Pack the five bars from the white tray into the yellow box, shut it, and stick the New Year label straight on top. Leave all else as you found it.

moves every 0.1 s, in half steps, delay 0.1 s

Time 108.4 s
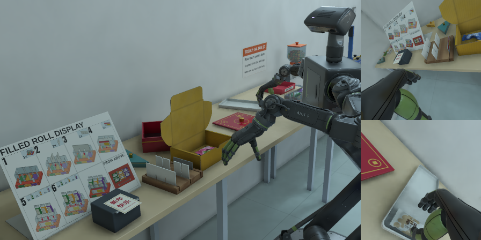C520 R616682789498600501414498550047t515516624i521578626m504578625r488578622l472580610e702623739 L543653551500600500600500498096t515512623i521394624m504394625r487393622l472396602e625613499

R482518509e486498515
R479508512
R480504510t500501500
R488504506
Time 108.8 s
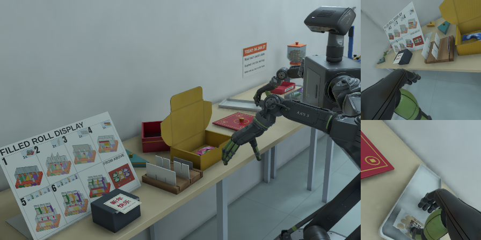C520 R613684791498600501414498550048t515515624i521578626m504578625r488578622l472580610e699622742 L543653551500600500600500498096t515512623i521394624m504394625r487393622l472396602e625613499

R501506498502500501500
R510506494
R513506491t501502501e510488494
R512506493e508480497
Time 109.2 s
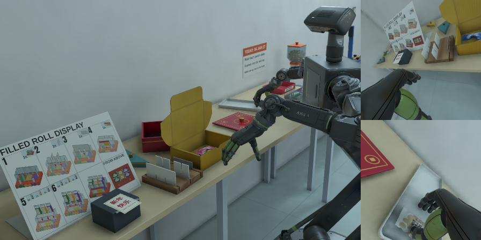C520 R613685791498600502414497550046t515517624i521578626m504578625r488578622l472580610e699623742 L543653551500600500600500498096t515512623i521394624m504394625r487393622l472396602e625613499

R507506495e504480500
Rt500497500
Rt500495500
hold
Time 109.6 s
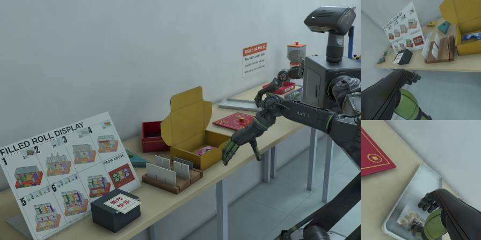C520 R615686790498600502414497550044t515519624i521578626m504578625r488578622l472580610e700619742 L543653551500600500600500498096t515512623i521394624m504394625r487393622l472396602e625613499

Rt500495500
Rt500495501
Rt502507500i500493500m500493500r500493500l500494500
Rt503516500i501494501m499494502r499493501l499488500
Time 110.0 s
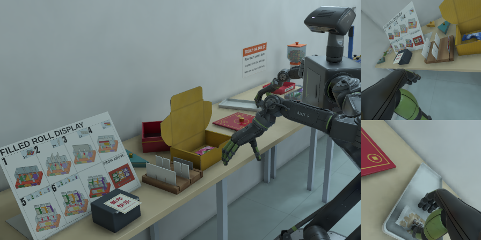C520 R615686790498600502414497550045t515518624i521578626m504578625r488578622l472580610e700619742 L543653551500600500600500498096t515512623i521394624m504394625r487393622l472396602e625613499

Ri501494501m499494502r499493501l499488500
Rt502511500i501494501m500493501r499492501l500489500
Ri500492500m500491499r500491500l501492500
Ri499491499m501490498r501491499
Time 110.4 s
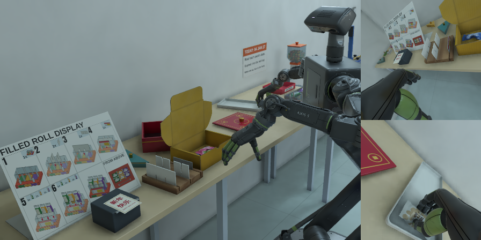C520 R615686790498600502414497550021t517533624i522569627m504569627r486568623l471566610e700619742 L543653551500600500600500498096t515512623i521394624m504394625r487393622l472396602e625613499

Ri499492499m500492499r501494499
hold
hold
hold
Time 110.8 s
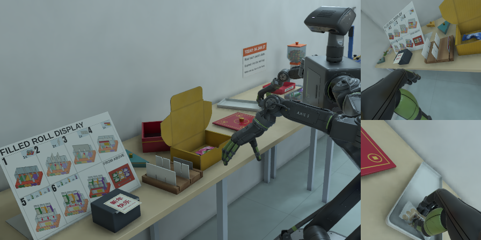C520 R615686790498600502414497550013t517532625i521561626m504560626r487561622l472562610e700619742 L543653551500600500600500498096t515512623i521394624m504394625r487393622l472396602e625613499

hold
R500492500
R500480500
R498458499
R496438498
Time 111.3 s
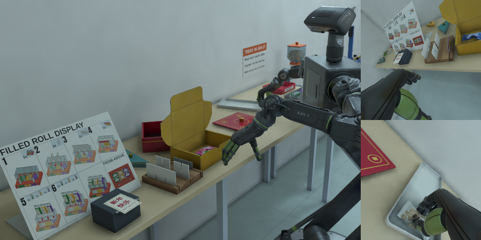C520 R615684790498600501414497550012t517533625i521561626m504560626r487561622l472562610e701618741 L543653551500600500600500498096t515512623i521394624m504394625r487393622l472396602e625613499

R498430499
R498434499e506482496
R498452499e504492497
R498470499
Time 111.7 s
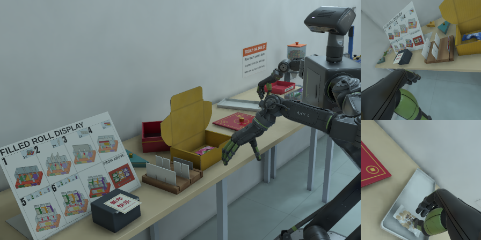C520 R615670790498600502414497550011t518534625i521560626m504559626r487561622l472562610e702613741 L543654551500600500600500498096t515512623i521394624m504394625r487393622l472396602e625614499

hold
hold
hold
R498498499
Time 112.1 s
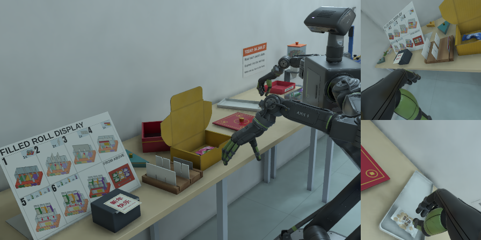C520 R615667790498600501414497550011t518534625i521560626m504559626r487561622l472562610e702612740 L543653551500600500600500498096t515512623i521394624m504394625r487393622l472396602e625613499

Rt497495500i500505500m500506500r500505500l501506500
R498502499t497483500i500516500m500515500r500512500l500514500
R498506499t498482500i500517500r500518500
R497510501500502500500m500513500l500512500
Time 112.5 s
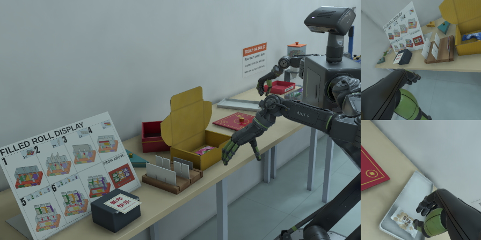C520 R615668790498600501414497550030t515524625i521569626m504569626r487568622l472571610e702612740 L543653551500600500600500498096t515512623i521394624m504394625r487393622l472396602e625613499

R497512501500504500500l500508499
R497514501500504500500
R496514500500504500500
R496514500500504500500
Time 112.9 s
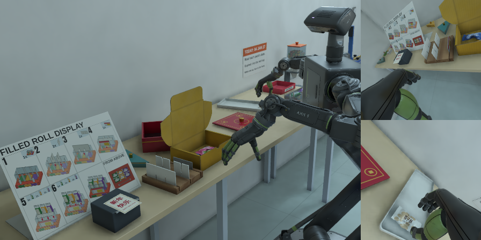C520 R615671790498600501415497552048t515515625i521578626m504578626r487579622l472581609e702613741 L543653551500600500600500498096t515512623i521394624m504394625r487393622l472396602e625613499

R496514498500504500500
R496514500500504500500
R496514500500504500500
R497514501500504500500
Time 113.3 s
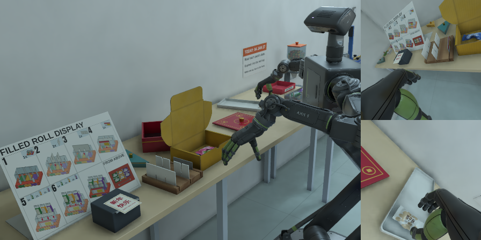C520 R614674790498600501416497555048t515515625i521578626m504578626r487579622l472581609e701614741 L543653551500600500600500498096t515512623i521394624m504394625r487393622l472396602e625613499

R497514501500506500500
R496514500
R496516498501504498500
R498522499
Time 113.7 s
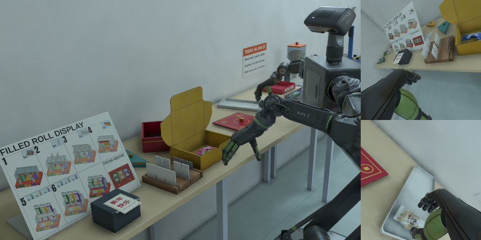C520 R614677790498600501418497557048t515515625i521578626m504578626r487579622l472581609e701615742 L543653551500600500600500498096t515512623i521394624m504394625r487393622l472396602e625613499

R498528499500502500500e495518502
R497532501e495520502
R499532502e495516502
R500524500
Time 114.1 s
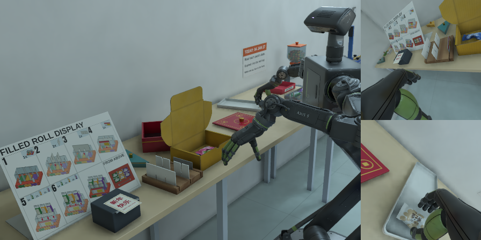C520 R613684790498600501419498559048t515515625i521578626m504578626r487579622l472581609e700618742 L543653551500600500600500498096t515512623i521394624m504394625r487393622l472396602e625613499

R498514499
hold
hold
hold
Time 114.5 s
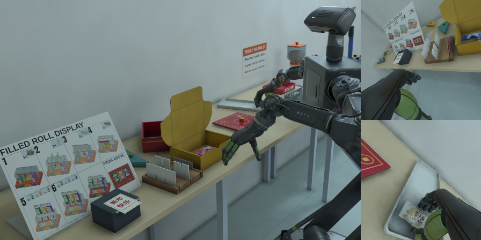C520 R613686790498600501419497559048t515515625i521578626m504578626r487579622l472581609e699619743 L543653551500600500600500498096t515512623i521394624m504394625r487393622l472396602e625613499

Rt500501500i500493500m500493500r500493500l500492500
Rt501502500i501494501m500494502r498493501l499488501
Rt502518500i501494501m500493502r499493501l499489501
Ri501494501m500492501r500492501l499491500
Ri500492500m500491499r501492500l501491500
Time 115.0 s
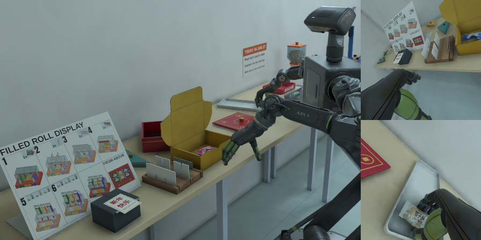C520 R613686790498600501419498559039t515518625i522572627m504572627r486573623l471571610e699619743 L543653551500600500600500498096t515512623i521394624m504394625r487393622l472396602e625613499

Ri499491499m500490498r501491499l502492500
R501502498i499490498m500490497r501491499
Rt501504499m501490497
Rm501495499
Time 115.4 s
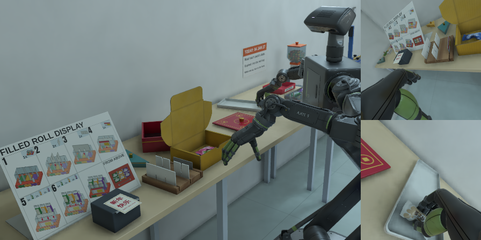C520 R613686790498600501419497559017t517531625i521563626m503562626r487562622l472561610e699619743 L543653551500600500600500498096t515512623i521394624m504394625r487393622l472396602e625613499

Rm500498500
Rm500501501
hold
Rt500502500
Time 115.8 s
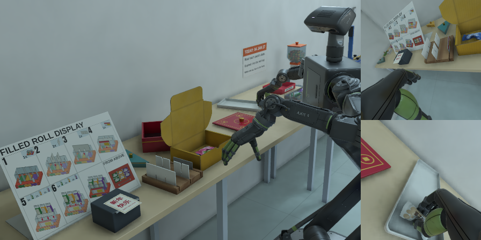C520 R614686790498600501419498559012t517532624i521560626m504558625r488559622l473561610e699619742 L543653551500600500600500498096t515512623i521394624m504394625r487393622l472396602e625613499

hold
hold
hold
hold
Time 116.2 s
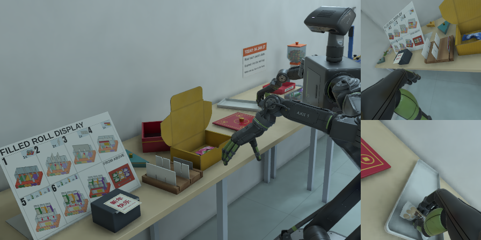C520 R614686790498600501419498559012t517532625i521560626m504559626r488559622l473561610e699619742 L543653551500600500600500498096t515512623i521394624m504394625r487393622l472396602e625613499

hold
R497490501
R497476501
R498456499
R498438499e506482496
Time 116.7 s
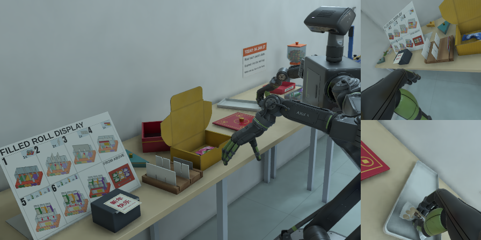C520 R613683790498600501419498559012t517532625i521560626m504559626r488559622l473561610e700618743 L543653551500600500600500498096t515512623i521394624m504394625r487393622l472396602e625613499

R499430497e510480494
R499434497e506478496
R498450499e506484496
R497470501
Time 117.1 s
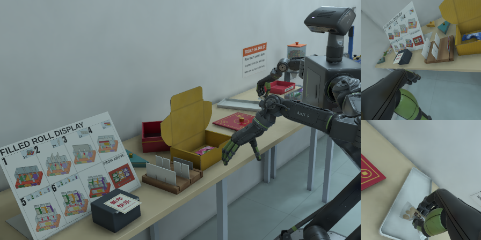C520 R614669790498600502419497559012t517532625i521560626m504559626r488559622l473561610e701612741 L543653551500600500600500498096t515512623i521394624m504394625r487393622l472396602e625613499

R497486501
R498496499
hold
hold
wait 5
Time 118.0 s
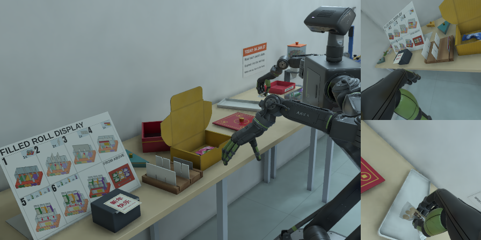C520 R614667790498600501419497559012t517532625i521560626m504559626r488559622l473561610e701612741 L543653551500600500600500498096t515512623i521394624m504394625r487393622l472396602e625613499

hold
hold
hold
hold
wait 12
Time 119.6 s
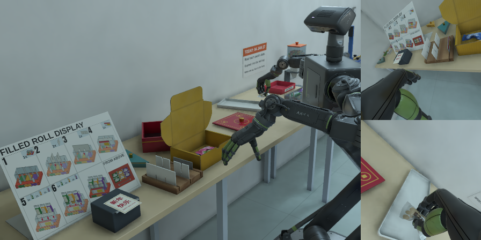C520 R614667790498600501419497559012t517532625i521560626m504559626r488559622l473561610e701612741 L543653551500600500600500498096t515512623i521394624m504394625r487393622l472396602e625613499

hold
hold
hold
hold
hold
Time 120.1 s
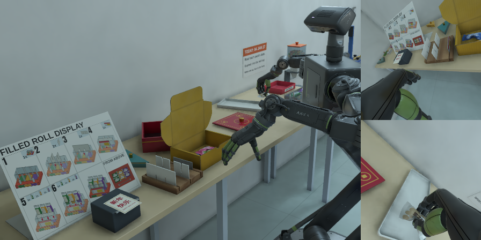C520 R614667790498600501419497559012t517532625i521559625m504559626r488559622l473561610e701612741 L543653551500600500600500498096t515512623i521394624m504394625r487393622l472396602e625613499

hold
hold
hold
hold
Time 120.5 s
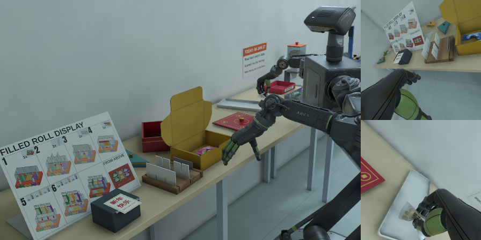C520 R614667790498600501419497559011t517532625i521559625m504559626r488559622l473561610e701612741 L543653551500600500600500498096t515512623i521394624m504394625r487393622l472396602e625613499

R496496498
R488490488500498500500
R475480473498494499500
R455462451499488497500
R436450431499484497500e472488526
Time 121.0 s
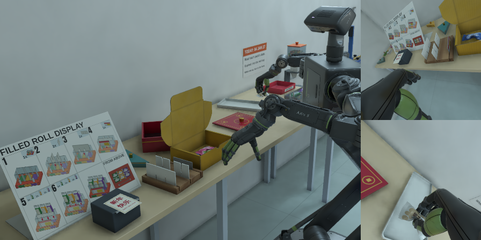C520 R610664786498600501417498556011t517532625i521559625m504559626r488559622l473561610e701611742 L543653551500600500600500498096t515512623i521394624m504394625r487393622l472396602e625613499

R423452416499480497500e461488535
R416462411499478497500e449492542
R414476407498478499500e438494546
R411488404498478499500e428498548
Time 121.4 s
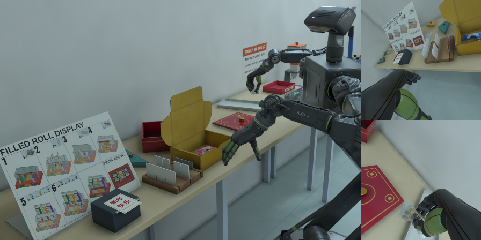C520 R594655769500600500410500543011t517532625i521559625m504559626r488559622l473561610e693608749 L543653551500600500600500498096t515512623i521394624m504394625r487393622l472396602e625613499

R410494401500478500500e414498550
R410496401500478500500e404498547
R412498402500476500500e392498544
R411496404499476502500e383500535
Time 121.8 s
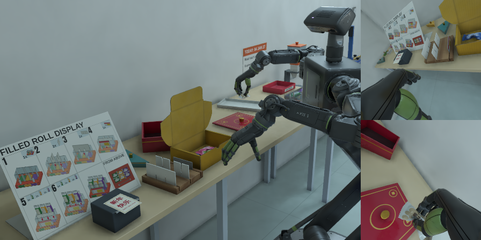C520 R575654748501600500404500528011t517532625i521559625m504559626r488559622l473561610e675608760 L543654551500600500600500498096t515512623i521394624m504394625r487393622l472396602e625613499

R411496404499478502500
R412496402499478502500
R416496406500478500500
R424496414500480500500
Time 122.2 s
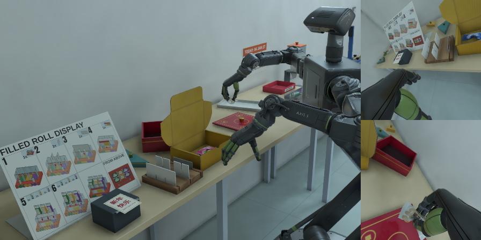C520 R556654727500600500401500511011t517533625i521559625m504559626r488559622l473561610e648608765 L543653551500600500600500498096t515512623i521394624m504394625r487393622l472396602e625613499

R445496438499486502500
R467496462499490502500
R488496483
hold
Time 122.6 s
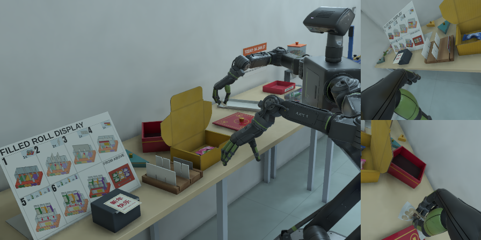C520 R544653715500600500400500501011t517533625i521559625m504559626r488559622l473561610e628608764 L543654551500600500600500498096t515512623i521394624m504394625r487393622l472396602e625613499

hold
hold
hold
hold
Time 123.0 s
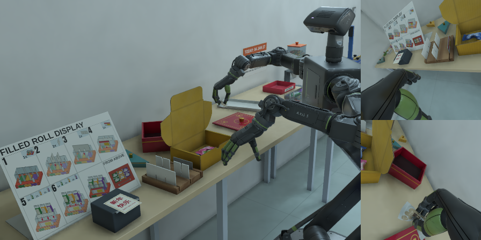C520 R545653715500600500400500501011t517533625i521559625m504559626r488559622l473561610e629608764 L543654551500600500600500498096t515512623i521394624m504394625r487393622l472396602e625613499

R504498502
R505498503
hold
hold
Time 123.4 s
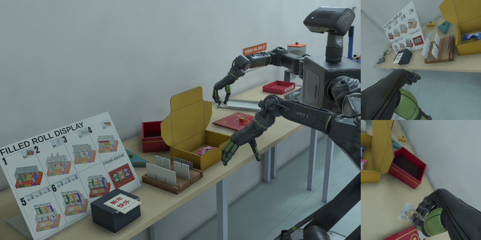C520 R545653715500600500400500501011t517533625i521559625m504559626r488559622l473561610e629608764 L543654551500600500600500498096t515512623i521394624m504394625r487393622l472396602e625613499

R503498499
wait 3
B500501499
B500503498
B501505497
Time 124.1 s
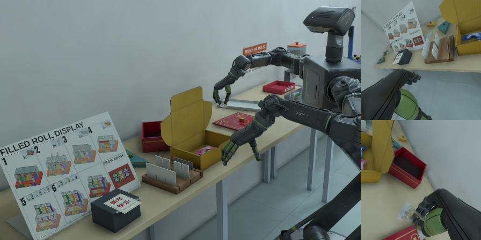C520 R545654715500600500400500501011t517533625i521559625m504559626r488559622l473561610e629608764 L543654551500600500600500498096t515512623i521394624m504394625r487393622l472396602e625613499

B501506496
B501507495
B501508495
B501509494
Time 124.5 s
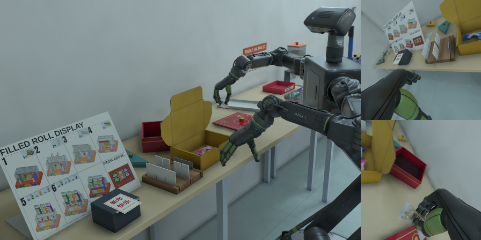C520 R546654714500600500400500503011t517533625i521559625m504559626r488559622l473561610e631608762 L541654550500600500600500497096t515512623i521394624m504394625r487393622l472396602e623613497

B501509493
B502510493
B502510493
B502510493
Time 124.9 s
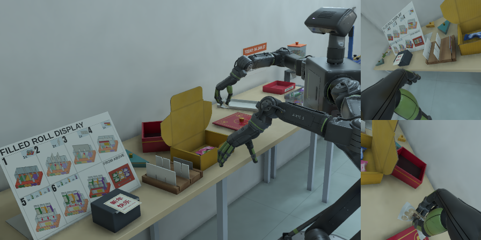C520 R547653712500600500400500505011t517533625i521559625m504559626r488559622l473561610e633608757 L539654548500600500600500495096t515512623i521394624m504394625r487393622l472396602e619613493

B501510493
B501510493
B501509493
B501508494
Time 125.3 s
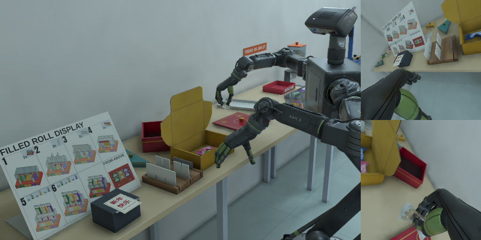C520 R548653710500600500400500507011t517533625i521559625m504559626r488559622l473561610e634608754 L537654546500600500600500493096t515512623i521394624m504394625r487393622l472396602e617613490

B501508495
B501507496
B501505496
B501503497
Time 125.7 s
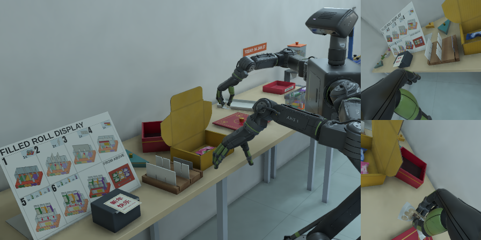C520 R549653708500600500400500508011t517533625i521559625m504559626r488559622l473561610e636608751 L535654544500600500600500491096t515512623i521394624m504394625r487393622l472396602e613613487

hold
B500501500
B500502499
B500503498
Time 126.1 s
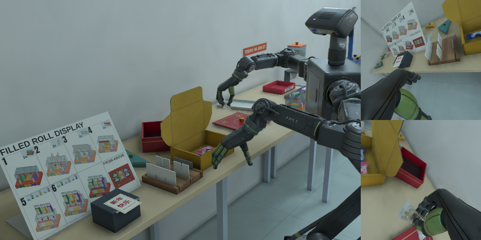C520 R549654708500600500400500509011t517533625i521559625m504559626r488559622l473561610e636608750 L534654544500600500600500491096t515512623i521394624m504394625r487393622l472396602e613613487

B501504497
B501505497
B501506496
B501507495
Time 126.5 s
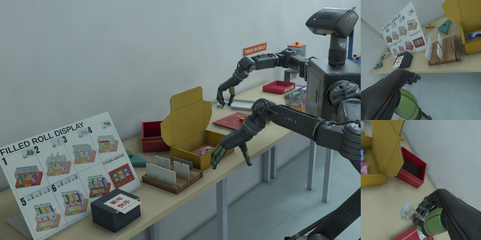C520 R549653707500600500400500509011t517533625i521559625m504559626r488559622l473561610e637608749 L533654544500600500600500490096t515512623i521394624m504394625r487393622l472396602e611613485

B501509494
B501510493
B501510493
B502510493
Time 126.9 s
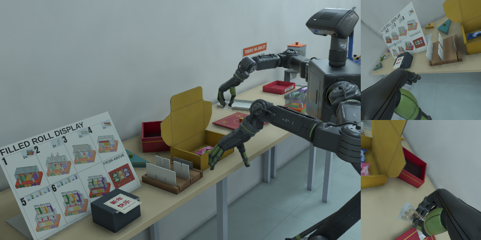C520 R550653705500600500401500511011t517533625i521559625m504559626r488559622l473561610e638608746 L531654542500600500599500488096t515512623i521394624m504394625r487393622l472396602e608613483

B502510493
B502510493
B501510493
B501509493
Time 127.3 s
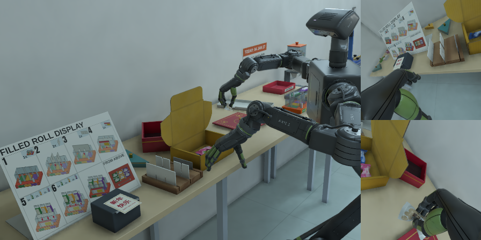C520 R551654703500600500401500513011t517533625i521559625m504559626r488559622l473561610e640608742 L528654540500600500599500486096t515512623i521394624m504394625r487393622l472396602e604613479

B501508494
B501508495
B501507495
B501506496
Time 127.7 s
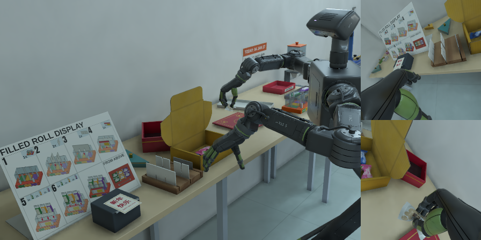C520 R552653701500600500401500515011t517533625i521559625m504559626r488559622l473561610e642608738 L526654539500600500599500484096t515512623i521394624m504394625r487393622l472396602e601613476

B501504497
hold
hold
B500501499
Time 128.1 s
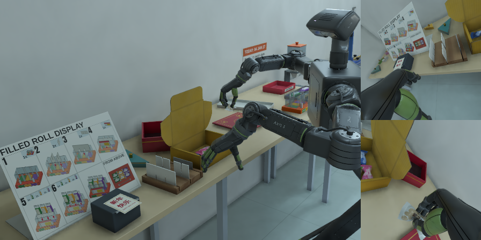C520 R552653700500600500401500516011t517533625i521559625m504559626r488559622l473561610e642608736 L525654538500600500599500484096t515512623i521394624m504394625r487393622l472396602e599613475

B500502498
B500504497
B501505497
B501507496
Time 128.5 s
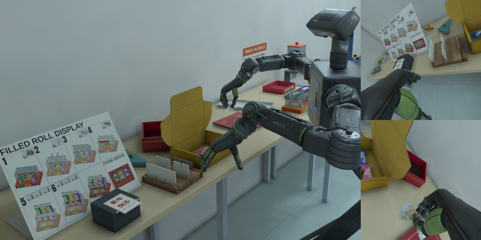C520 R552654700500600500401500516011t517533625i521559625m504559626r488559622l473561610e643608736 L525653538500600500599500483096t515512623i521394624m504394625r487393622l472396602e599613475

B501508495
B501509494
B501509493
B501509493
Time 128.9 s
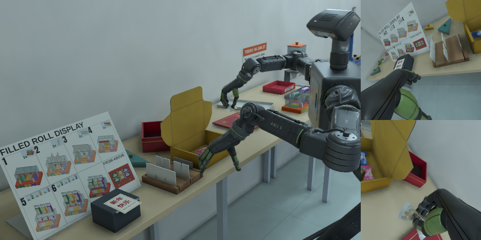C520 R553653698500600500402500518011t517533625i521559625m504559626r488559622l473561610e644608732 L522654537500600500598500481096t515512623i521394624m504394625r487393622l472396602e595613471

B502510493
B502510493
B502510493
B501510493
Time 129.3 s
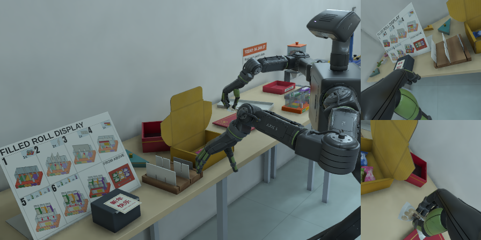C520 R554653696500600500402500520011t517533625i521559625m504559626r488559622l473561610e646608728 L520654535500600500598500479096t515512623i521394624m504394625r487393622l472396602e591613469

B501510493
B501509494
B501507495
B501506496
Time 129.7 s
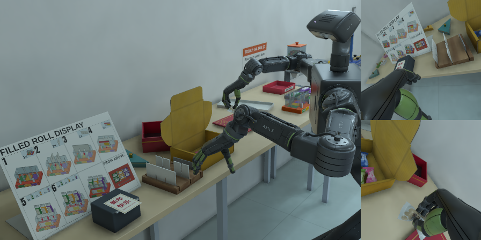C520 R554653694500600500402500522011t517533625i521559625m504559626r488559622l473561610e647608725 L518654534500600500597500478096t515512623i521394624m504394625r487393622l472396602e588613466

B501505496
B501504497
hold
hold
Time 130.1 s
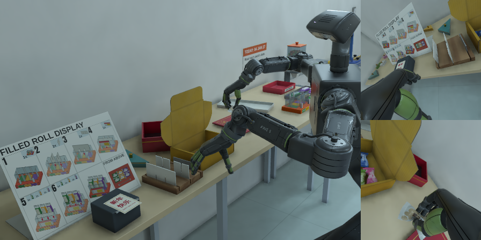C520 R555653693500600500403500523011t517533625i521559625m504559626r488559622l473561610e647608722 L516654533500600500597500477096t515512623i521394624m504394625r487393622l472396602e586613465

B500501499
B500503498
B500504497
B501505496
